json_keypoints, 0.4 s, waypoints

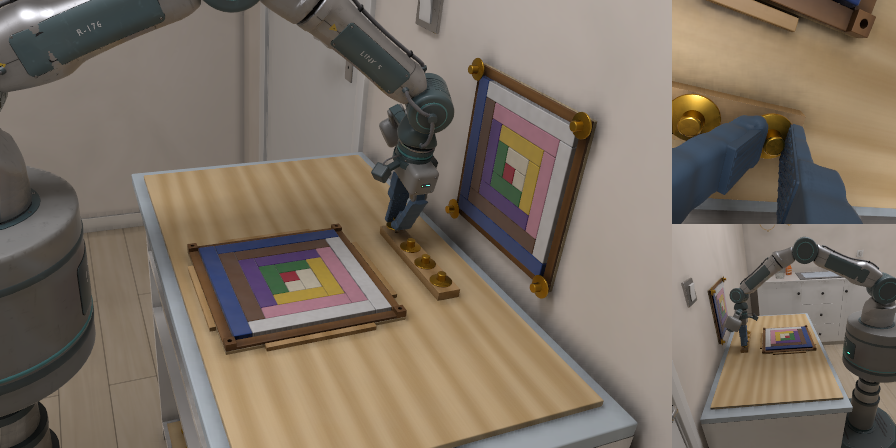R 717 -33 857, 0 24 -97, 0 97 24, 14. Base. Camera 172 -997 1446, 35 80 -49, 93 -37 6
{"arm": {"points": [716.8, -61.6, 973.1, 716.7, -49.2, 852.5, 716.7, -15.9, 860.8]}, "base": [0.0, 0.0, 0.000]}

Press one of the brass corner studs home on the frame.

{"arm": {"points": [659.1, -32.3, 982.3, 659.4, -15.9, 862.5, 659.6, 12.4, 870.0]}, "base": [0.1, -0.1, 0.000]}
